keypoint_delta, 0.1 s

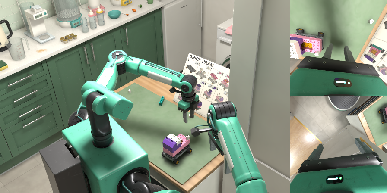R 191 962 933, 0 100 0, -28 0 96, 110. L 125 1181 1438, 0 100 -1, 71 1 70, 38. Base. Camera 1314, -5 58 81, 100 8 0

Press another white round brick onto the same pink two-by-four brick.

R500500500 L507518553501499501500499501 B500500500
